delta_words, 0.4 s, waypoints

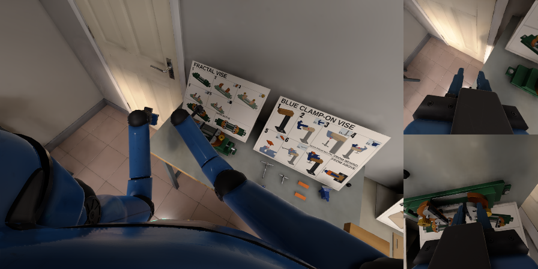R -35 735 497, 22 91 37, -86 0 52, 29. L -255 688 549, -7 74 67, 97 22 -14, 34. Base. Camera 1716, 0 84 54, 100 0 0

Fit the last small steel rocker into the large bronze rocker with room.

R down 9 tipaway 0 close 10 L right 1 up 1 tipaway 0 B500501500
